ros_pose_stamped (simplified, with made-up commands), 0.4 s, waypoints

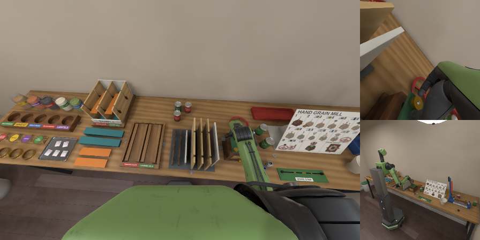R 447 -330 130, -2 -31 -95, 100 -7 0, 18, tips 15 24 124, 15 70 125, 6 43 74, -10 41 66. Base. Head 0 58. Camera 119 0 803, 53 0 -85, 0 -100 0
pose: {position: {x: 0.4469, y: -0.3296, z: 0.1300}, orientation: {x: 0.723, y: 0.673, z: -0.114, w: 0.107}}
gripper: {position: 0.0180}
thumb: {thumb_x: 0.0146, thumb_y: 0.0238, thumb_z: 0.1245}
index: {index_x: 0.0152, index_y: 0.0703, index_z: 0.1254}
middle: {middle_x: 0.0063, middle_y: 0.0432, middle_z: 0.0738}
ring: {ring_x: -0.0098, ring_y: 0.0405, ring_z: 0.0661}
base: {forward: 0.0000, left: 0.0000, turn_left: 0.000}
head: {pan: 0.000, tilt: 1.011}

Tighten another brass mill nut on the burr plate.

pose: {position: {x: 0.4452, y: -0.3282, z: 0.1298}, orientation: {x: 0.579, y: 0.770, z: -0.160, w: 0.214}}
gripper: {position: 0.0177}
thumb: {thumb_x: 0.0148, thumb_y: 0.0239, thumb_z: 0.1245}
index: {index_x: 0.0151, index_y: 0.0700, index_z: 0.1254}
middle: {middle_x: 0.0062, middle_y: 0.0432, middle_z: 0.0739}
ring: {ring_x: -0.0098, ring_y: 0.0404, ring_z: 0.0653}
base: {forward: -0.0002, left: 0.0000, turn_left: 0.000}
